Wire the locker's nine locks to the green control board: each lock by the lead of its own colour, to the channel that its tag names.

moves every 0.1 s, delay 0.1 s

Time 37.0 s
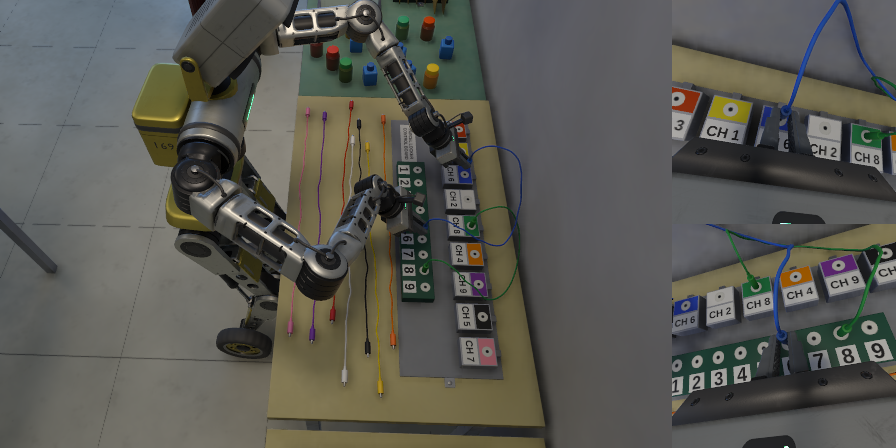C558 R559780415566575497495500400013e495717354 L595781468566575496495500400013e521704520

hold
hold
R500505500 L500505500
R500512500 L500513500
R500515500 L500515500
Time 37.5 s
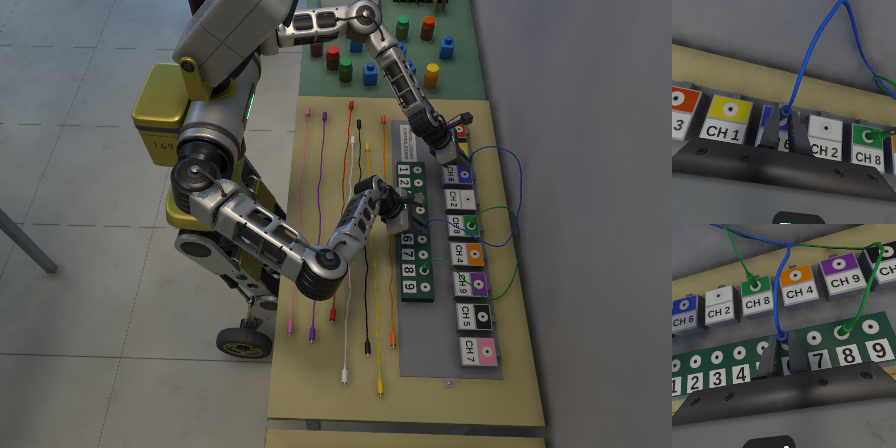C558 R559781415566575497495500400013e495717354 L595781468566575496495500400013e521704520

R500512500 L500512500
R500509500 L500510499
R500509499 L500509499
R500509499 L500509500
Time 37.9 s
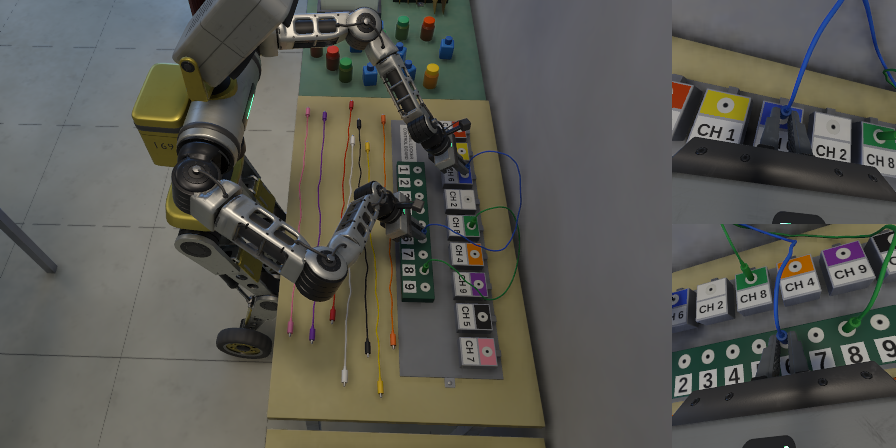C558 R559787415566575497495500400013e495721355 L595787468566575497495500400013e521708518

R499510500 L499512500
R499514500 L498518500e500507495
R498517500 L497524501
R498516500 L498522500
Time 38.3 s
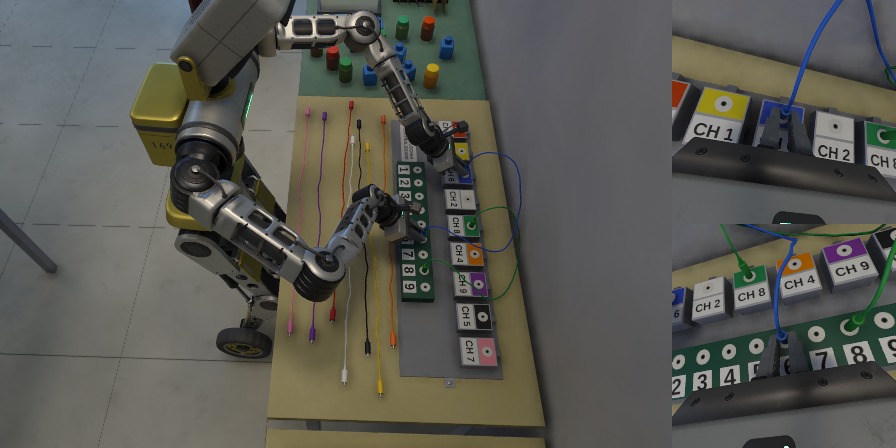C558 R559790415568573497495500400013e494723356 L595790468568573497495500400013e521710517

hold
R498508500e502498502 L498511500
R499502500e502494500 L499502500
R499499500 L500499500500500503500
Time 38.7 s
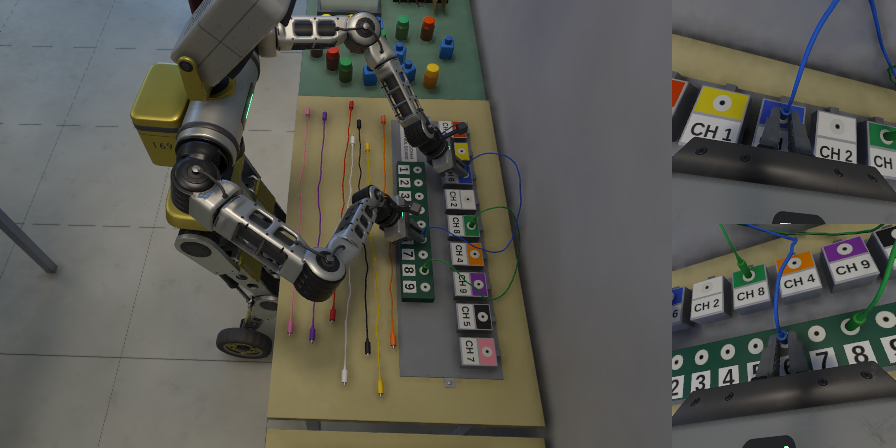C558 R560790415568573497495500400013e494723356 L595790468568573496495500400013e521711517

hold
hold
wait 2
L500498500
hold
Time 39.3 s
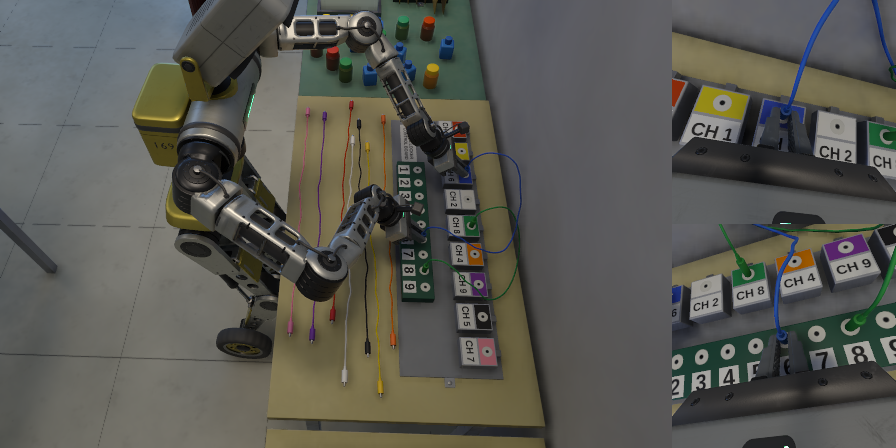C558 R560790415567575497495500400013e495722356 L595790468567574497495500400013e521710517

hold
R499499500500500500510 L500498500500500500510
hold
hold
hold
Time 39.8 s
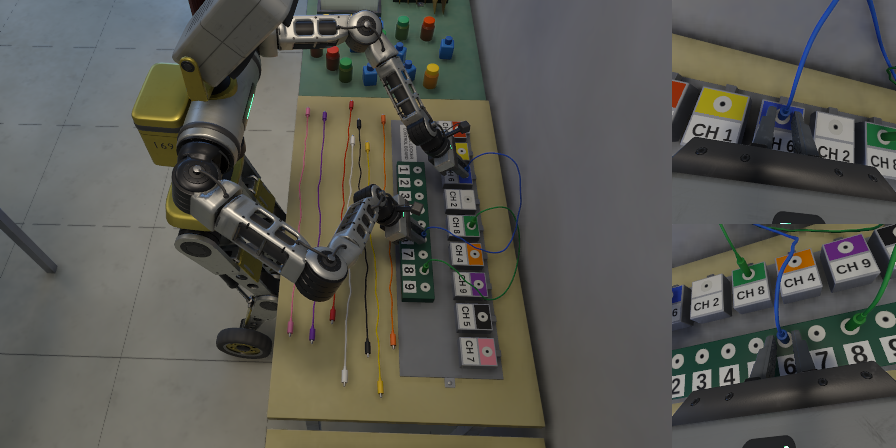C558 R559789415567574497495500400023e495722356 L595789468567574496495500400023e521709517

R499497499 L498498501
R495487499 L494488501
R490477498498499502500 L489477503502502501500
R486470495494495506500e499490496 L483471508506506506500e496477519
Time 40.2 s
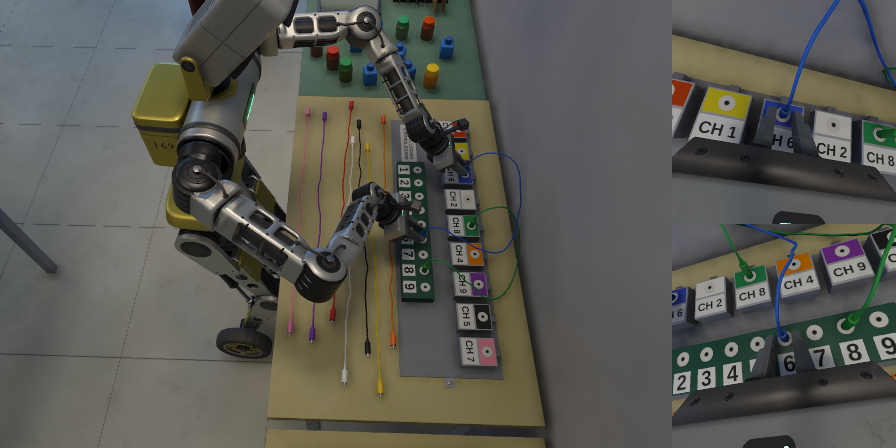C558 R558786415566575497495500400023e494721355 L594786468567575497495500400023e521708519

R482468492491491510500e499468490 L478469513509509509500e493474523
R479471489490489511500e498461489 L474470516511511511500
R478473486490490511500e495466489 L471473520512511511500
R477478484490490512500 L469478523512511511500
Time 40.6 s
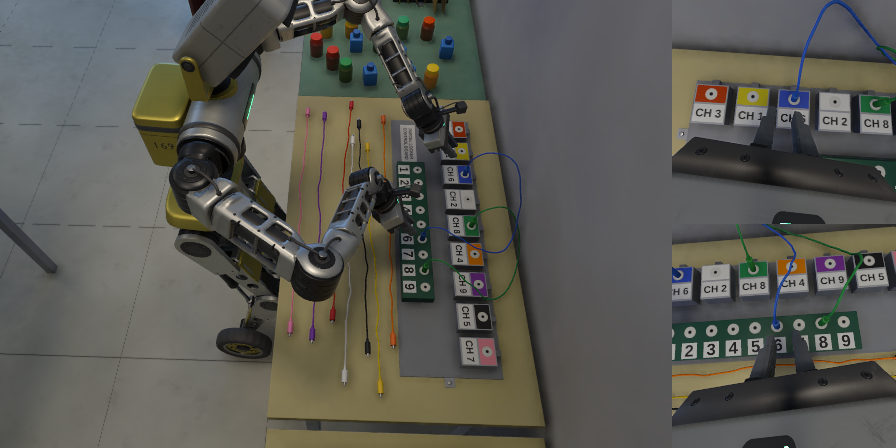C558 R549772411556583495510487401023e493709350 L584772474556583499480513403023e519696528

R477481482490490512508 L468482526512511511508
R476485481489490512500 L467485529512511512500
R475488480489489512500 L465488530512511512500
R475491479490489512500 L464492531512511511500e483497527
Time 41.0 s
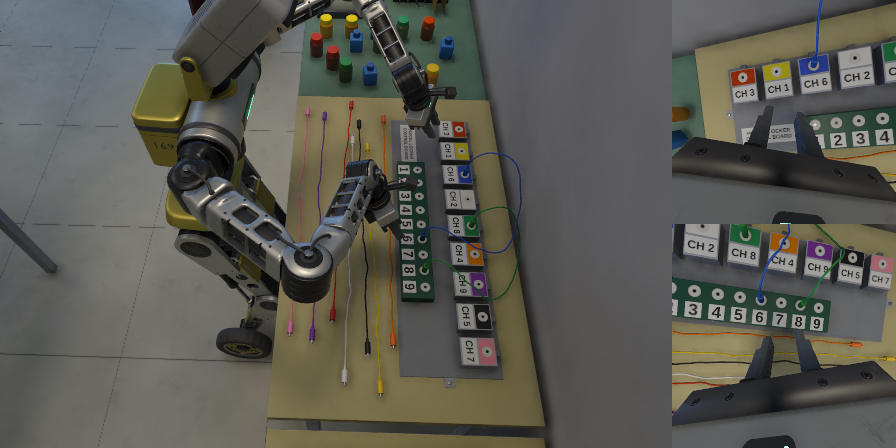C558 R539764403541591489528476407031e489699345 L570764486543590506462525411031e513687538

R476494478490490511500 L464495532512511511500
R476498478489490511500 L465498533512511511500
R476501478489490512500 L465500532511511512500e484503521
R477503479490490512500 L465504532512511512500e484508522
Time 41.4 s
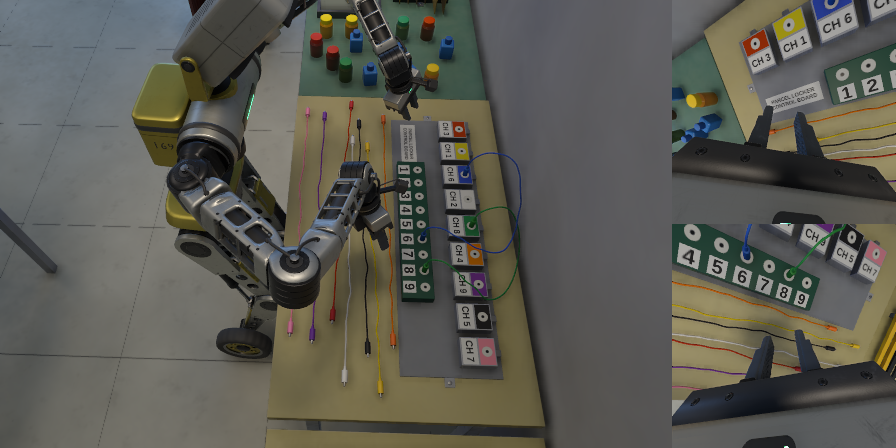C558 R527762394527594481547470417031e484695341 L555762500531594517443532425031e506685549

R477505479490490511500 L466506532512511511500e486508517
R478507480490490511500 L468508530512511511500e486512518
R479510480489490512500 L470510529512511511500
R480512482489490512500 L471512528511511511500
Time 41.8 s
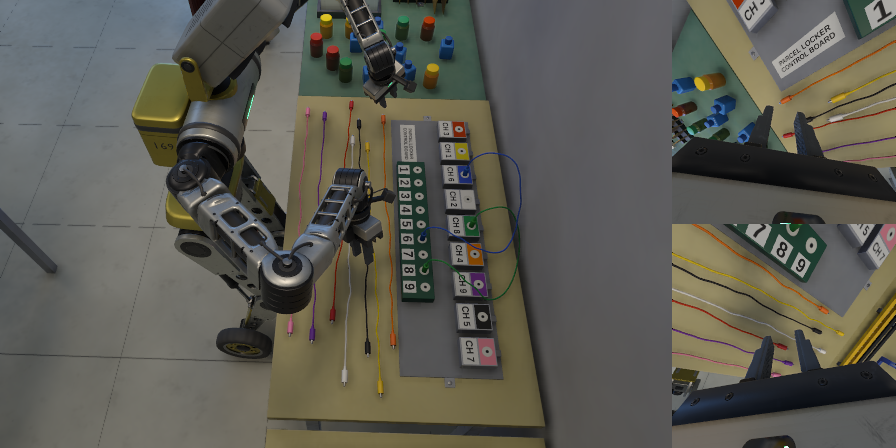C558 R517765385514594470565469431031e481694339 L541765514520594529426534442031e499689558

R481514483490490511500 L473513525511511511500e492513509
R483515484490490511500 L475515523512510510500e495514507
R485516485490490511500 L477517522512510510500e497514505
R486517486489490512500 L479517520512511511500e499515503
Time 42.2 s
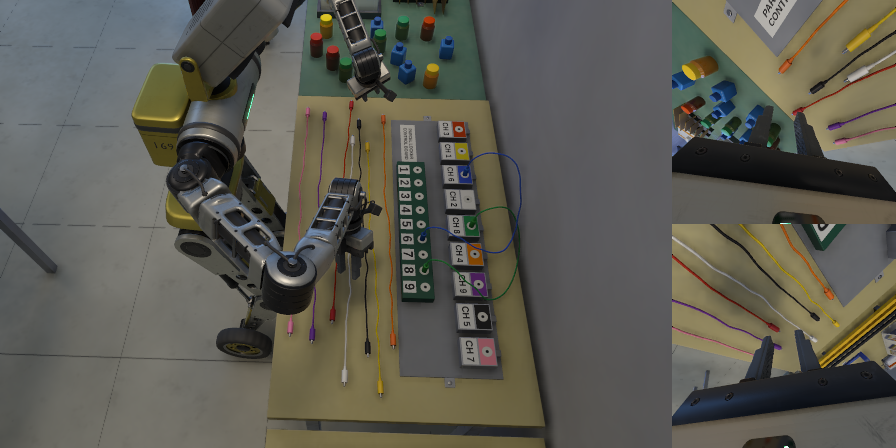C558 R509771378503590457580472447031e482696339 L529771526512590543413530461031e495694563

R487518488489489512500 L481518518511511511500e503512498
R489519490490489511500 L484519516511511510500
R490519491490490511500e514507513 L486518513512511510500
R492519492490490511500 L488519510512511511500
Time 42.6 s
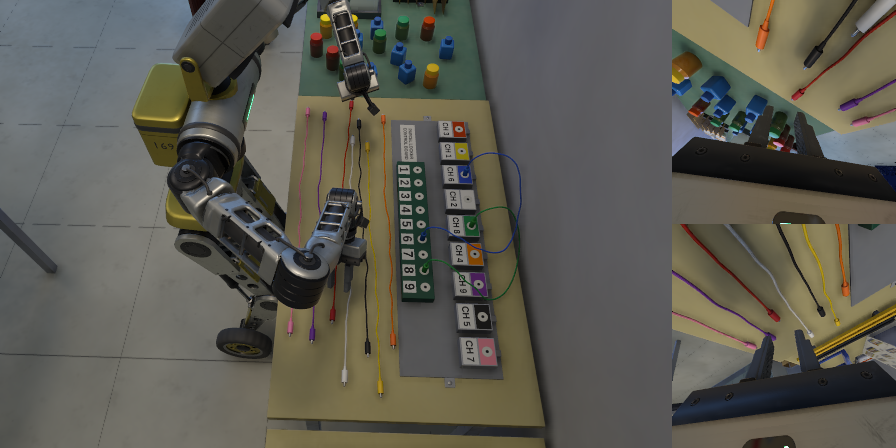C558 R503779373495582444592481465031e486699343 L521779534507582557404521482031e496699563

R494518494490490511500 L492519509511511511500
R495518496490490511500 L494518507511511510500
R497516498491490511500 L496515504510510509500
R499512499493492509500 L498512501508508508500
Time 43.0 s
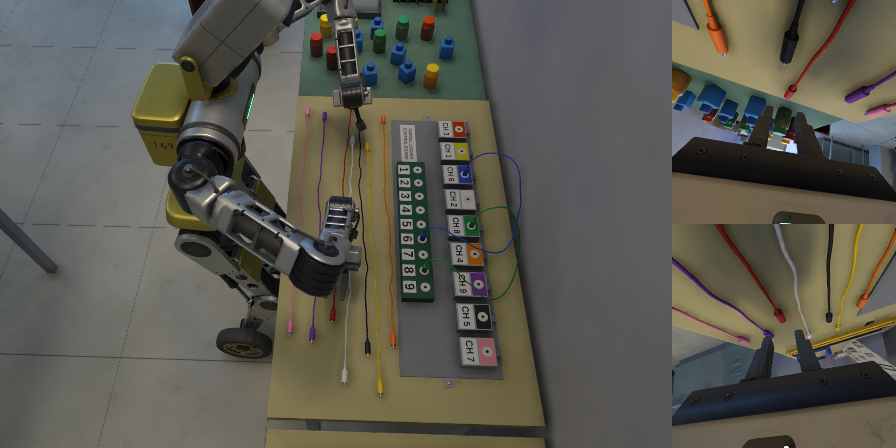C558 R501787371492572431598494481031e493704350 L518787537506572569400507501031e503703556

R500508499495495505500 L499508500506505506500
R500504500497498502500
L500501500501501500500
hold
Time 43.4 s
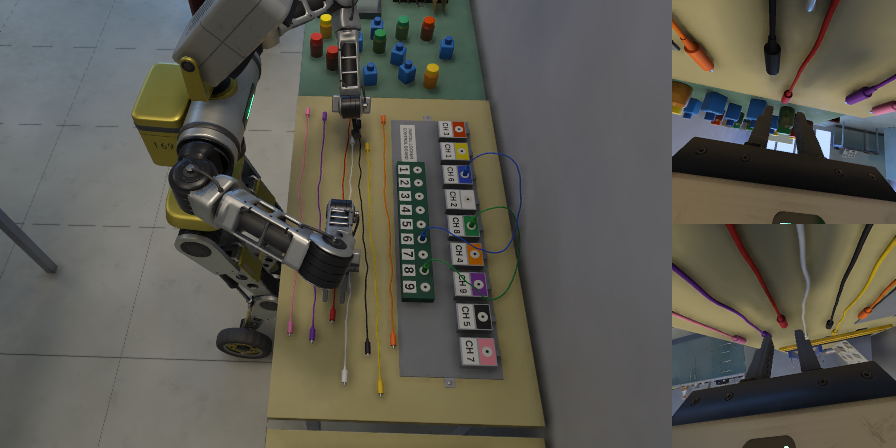C558 R501790371491566426599500488031e497708356 L518790537506567574400500508031e507707551

hold
R500502494500499500490 L500502505499500500490
R499505489 L499504510499501500500e491504510
R499508488 L499508511500502500500e490509511
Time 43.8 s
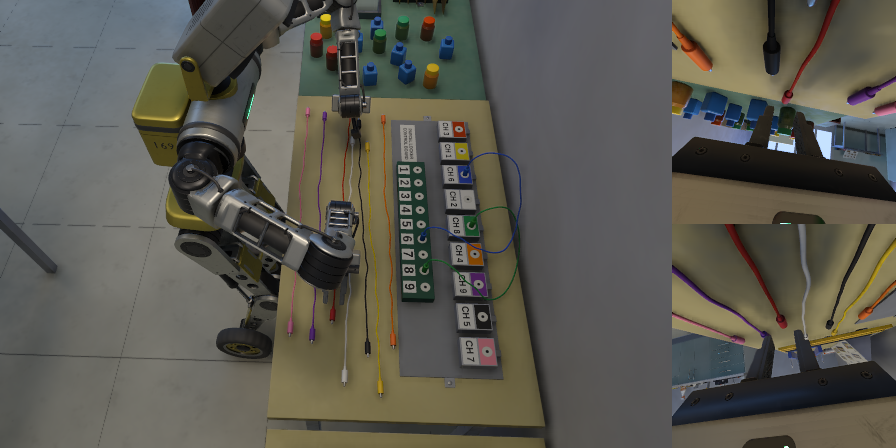C558 R501791369492566426599500489020e497708355 L518791539506567574400500508020e507707552

R499510490501499500500 L500511509e491513509
R499512493 L501512507e493513506
R499512496 L500512505e496510503
R500510499 L499510502
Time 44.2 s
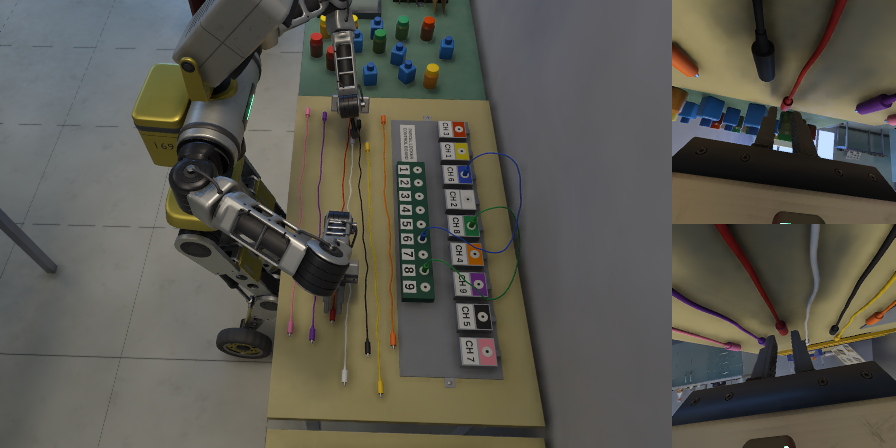C558 R500795365492567426599500490021e495710353 L518795542507567574400500510021e503711556

R501507500 L500507500
R500504500 L501504500
L500502500
hold
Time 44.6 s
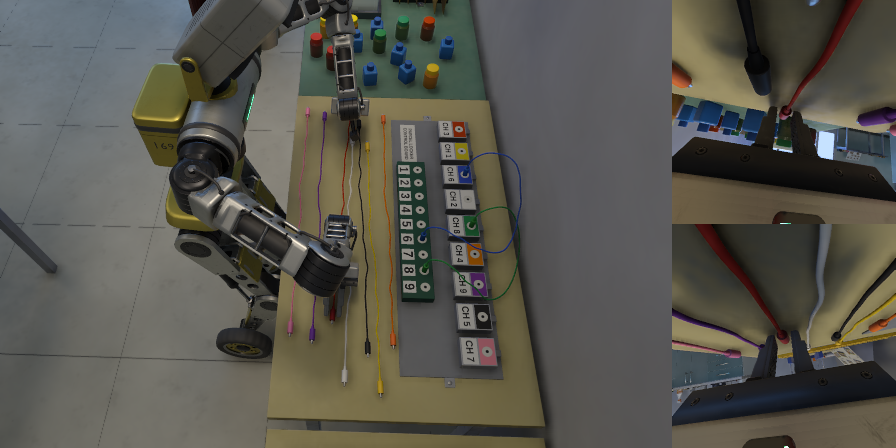C558 R500798365492567426599500490021e495712353 L518798543508567574400500510021e503714555

hold
R500500500500500500479 L500499500500500500479
hold
L500500500
hold
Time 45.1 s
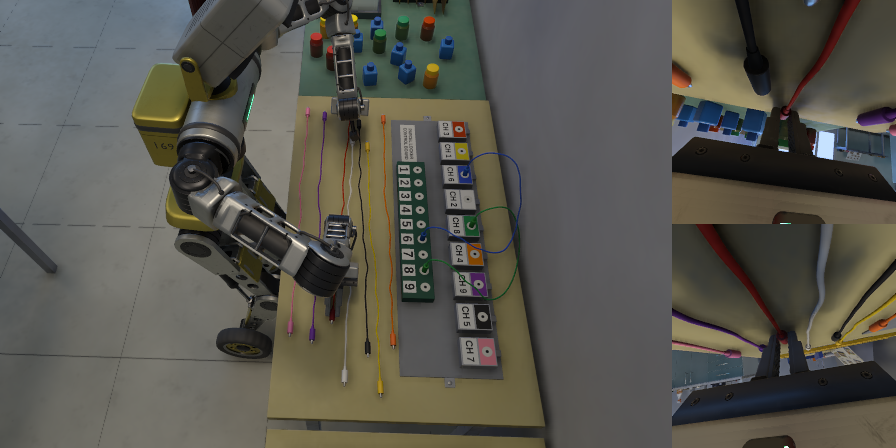C558 R500798365492567426599500490013e495712353 L518798543508567574400500510013e503713555

hold
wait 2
R501489501503501500500 L500489499497500500500
R502477503506502499500 L501477498493499500500
R503464506510503499500 L504464496489497501500
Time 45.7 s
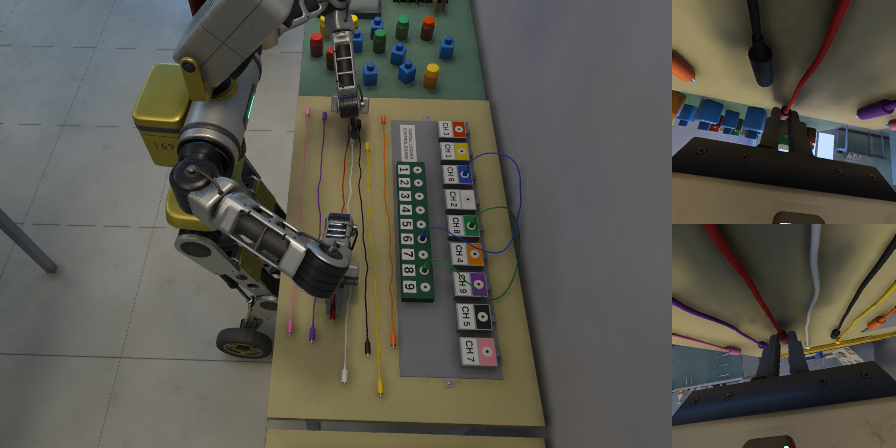C558 R500796365492568427599500489013e494711352 L518796543507568573400500510013e502712557

R506455508513505499500e480463476 L507455496487495501500
R509451510515507498500e476465476 L511451495485492501500
R512452511515508498500e475471478 L514452495485491500500
R515455512515509497500e479477485 L517454496485490499500
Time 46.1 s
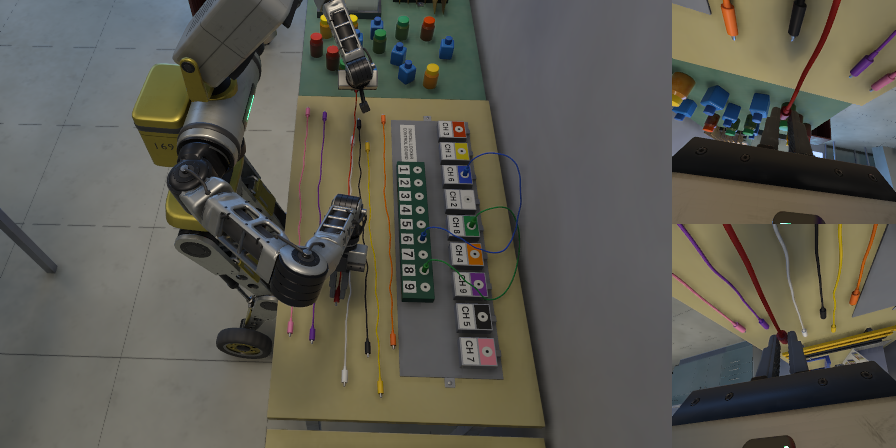C558 R503775369489583445598500481013e486697342 L522775540500583556400500501013e491702567

R517458514514511497500 L520457496486489499500
R519460515513511496500 L522461496487488499500
R521463516513511496500 L524464496487487498500
R522466517512512496500 L526466496487487497500
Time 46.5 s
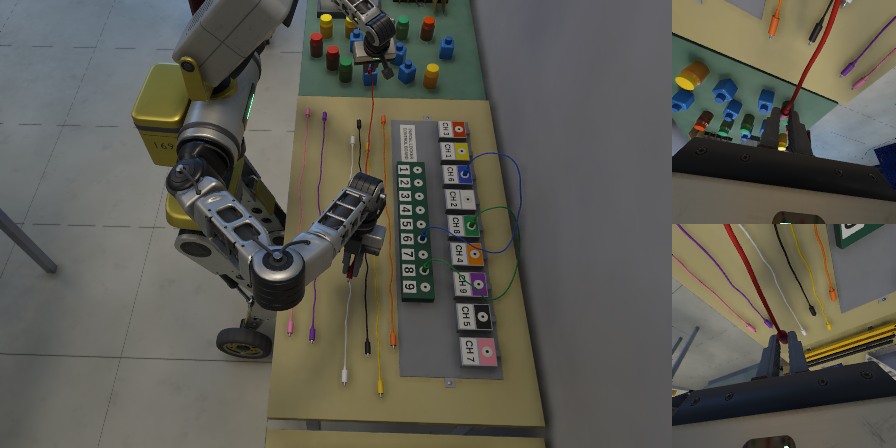C558 R510759374487592463594500467013e478688338 L529759538494592539401500486013e485697570

R522469517511513495500 L527469496488487496500
R523472518511513494500 L527472495489486496500
R524474519510513494500e503490506 L528474495490486496500e509489493
R524477520510513494500e505490508 L529476495490486495500e509489492
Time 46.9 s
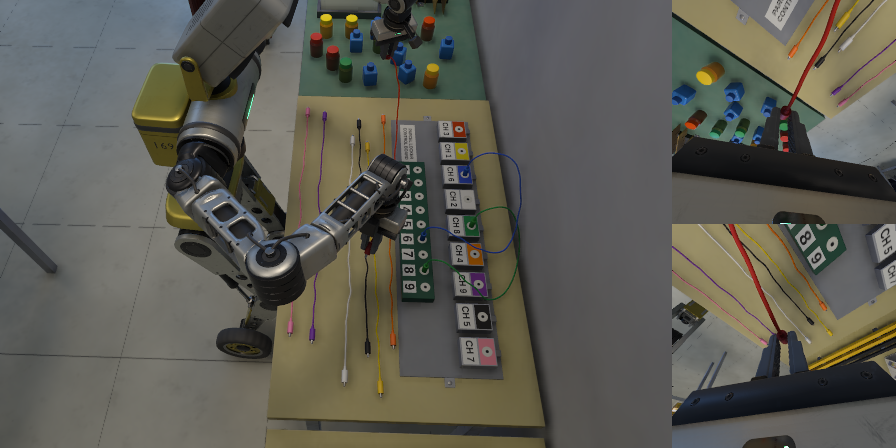C558 R520745382490598482586500450013e478685338 L541745536493598519406500466013e487694569

R524479520509514494500 L529479496490485494500
R525480521508514493500 L530481495491485494500
R525482522508514493500 L530483495492485494500
R525485523508514492500 L530485494492485493500
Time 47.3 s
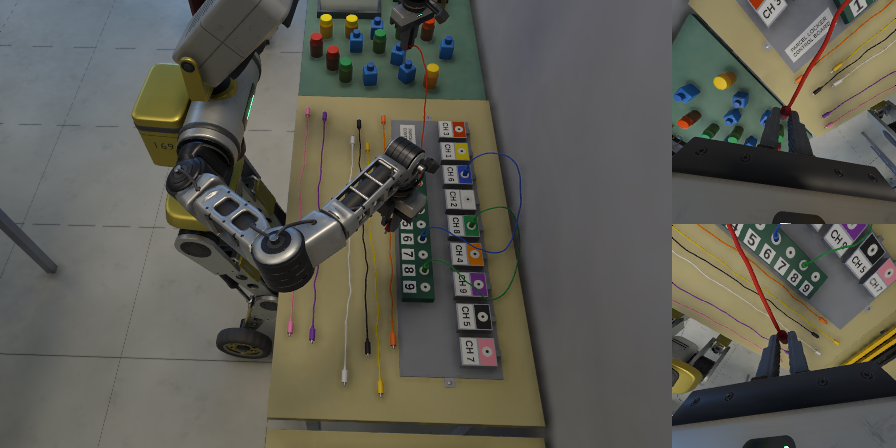C558 R533734392499600498572500431013e481681342 L555734533498600501418499443013e491690565

R524488523507514492500 L530487493493484492500
R524489525506514492500 L529489493493484492500
R524491526506514492500e509493514 L529491493493485492500
R524493527506514491500e509493515 L529493492494485492500
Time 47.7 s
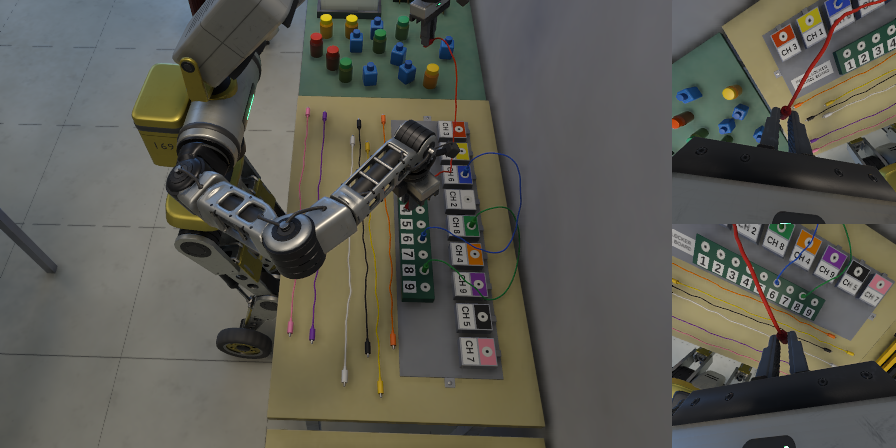C558 R542729400509599506558500418013e485679347 L567729530509599492431500427013e496688561

R524495528505515491500e510495516 L529496491495485492500e508496491
R523499529505515491500e512496518 L529499490495485491500
R522502530505514491500e512497519 L529501490495484491500
R520506532504514490500e512497522 L527505489496484490500
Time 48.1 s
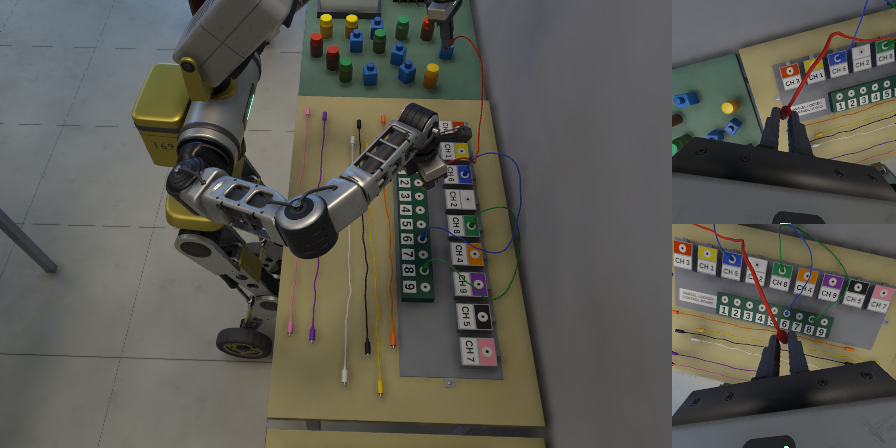C558 R554727414526596510535500406013e490677355 L581727526525596486453500412013e500687557

R519509533503514489500 L526509488496485490500
R518513535503514489500 L525514486497486489500
R515520537502513489500 L524520486497486489500
R511527537502512489500 L520528485498487488500
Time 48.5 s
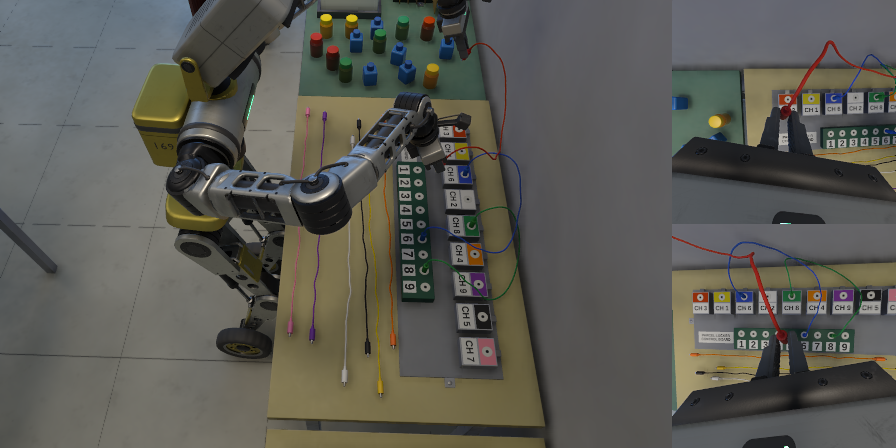C558 R562731427541591507517500402013e496676366 L591731521540591488471500404013e503689554

R506534535502511488500 L516534485498488488500
R501540531501509489500e512510533 L510540486498490489500e503512499
R497544526501507490500e511513532 L506544489499493491500
R493546519500505492500 L502547492500495492500
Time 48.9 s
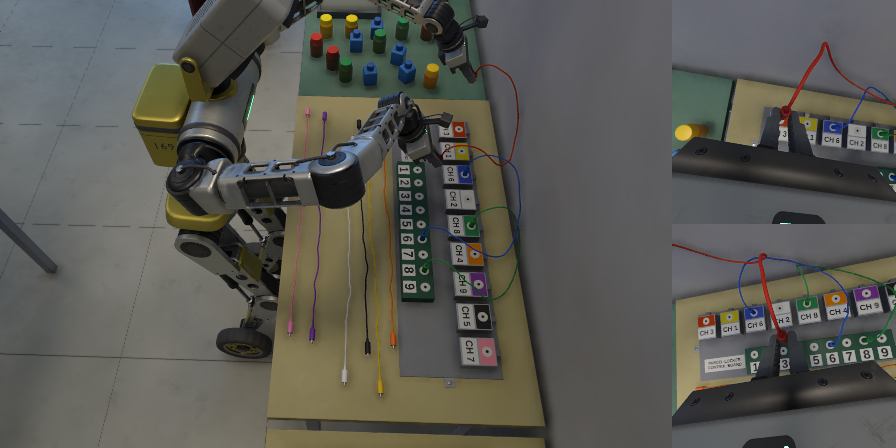C558 R566748443558582499500499400013e503680380 L598748513558582494490500400013e505694553

R491549514500504493500 L500549493500497493500
R491550508500502494500 L498550496499498494500
R492549505501501496500e506530513 L498549498499499495500
R495541502e504525511 L498541499
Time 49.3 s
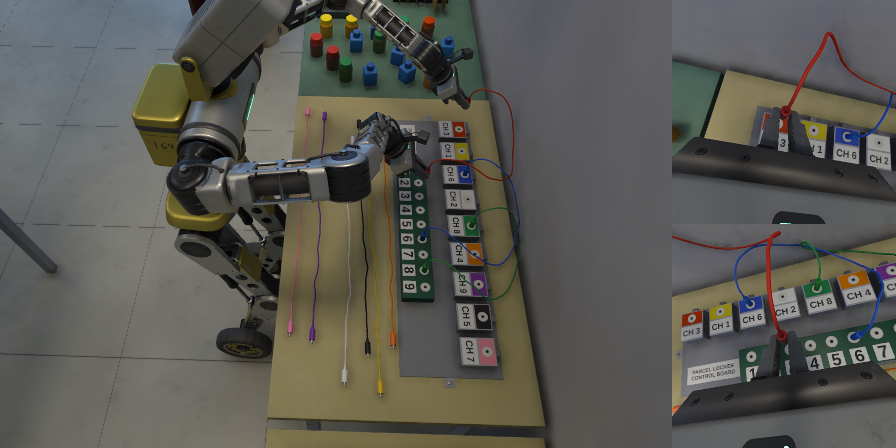C558 R562770449566575496495500400013e507691390 L598769511565576496495499400013e506703552

R498529501500500499500 L499529500
R499515499 L499515500
hold
hold
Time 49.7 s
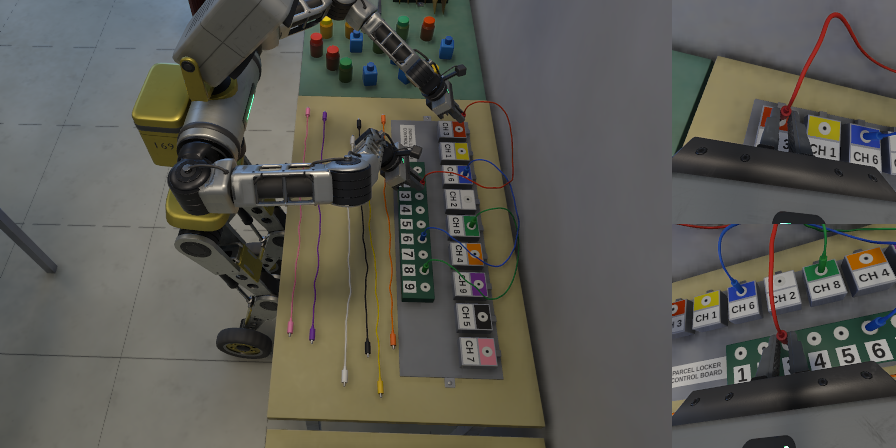C558 R561780449567574497495500400013e509699393 L598780511566575496495499400013e507710551

hold
R500508500 L501507500
R500515500 L501514501
R500516500 L501515500
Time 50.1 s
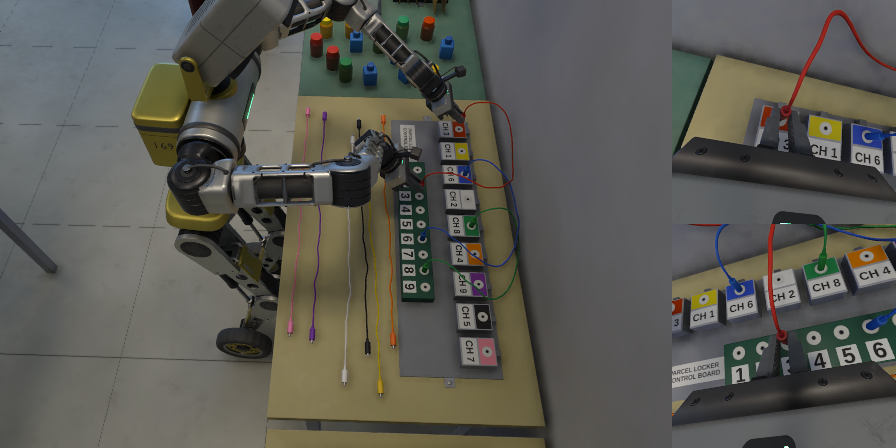C558 R561783449566575497495500400013e509700394 L598782511566575496495499400013e508710550

R501511500 L500511500
R500509500 L500508500
R500508500 L500508500
R499509500e500504504 L500510500e503503496
